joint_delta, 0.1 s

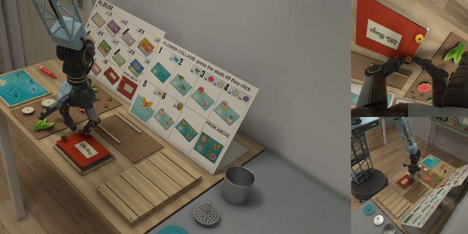R joints 5 62 11 93 -20 27 -85, 753 42 871, -1 1 -100, -24 97 1, 25, tips 0 -25 176, 30 125 157, 0 23 178, -30 124 157. Torso joints 702. Base. Camera 110 -757 1666, 67 45 -59, 61 -79 10

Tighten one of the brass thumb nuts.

R500500500500501500501493t500504500i500499500m500496500 B500500500
